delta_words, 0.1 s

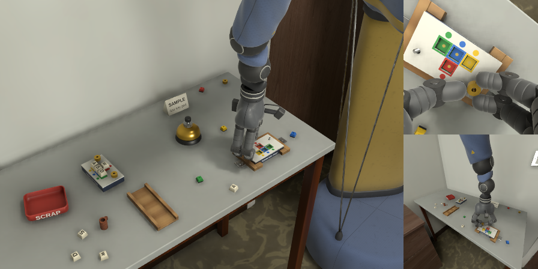R 124 895 1016, 0 100 1, -37 1 -93, 8, tips 0 -17 159, 15 15 160, -15 13 160. Camera 919, 0 64 77, 100 0 0

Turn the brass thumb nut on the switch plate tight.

R left 1 ccw 24 open 5t500498500i500502499m500503500
